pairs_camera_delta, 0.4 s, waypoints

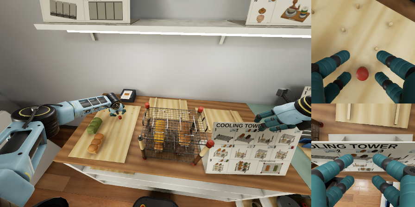R 447 86 422, 1 53 85, 100 1 -1, 26, tips 18 -21 131, 19 21 131, -19 21 131, -19 -22 131. L -286 66 795, -18 38 91, 91 -28 29, 37, tips 18 27 131, 19 -26 131, -19 -26 131, -19 26 131. Base. Head 6 44. Camera 1518, 0 -72 -70

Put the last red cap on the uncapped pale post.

R: position x=+0 y=+0 z=+0 thumb thumb_x=+0 thumb_y=+0 thumb_z=+0 index index_x=+0 index_y=+0 index_z=+0 middle middle_x=+0 middle_y=+0 middle_z=+0 ring ring_x=+0 ring_y=+0 ring_z=+0 | L: position x=+1 y=+25 z=+22 rotation rx=-0.2 ry=-0.3 rz=-0.2 grip=-1 index index_x=+0 index_y=+1 index_z=+0 middle middle_x=+0 middle_y=+1 middle_z=+0 ring ring_x=+0 ring_y=-1 ring_z=+1 | base forward=+0 left=+0 turn_left=+0.0 | head pan=-0.1 tilt=+0.0
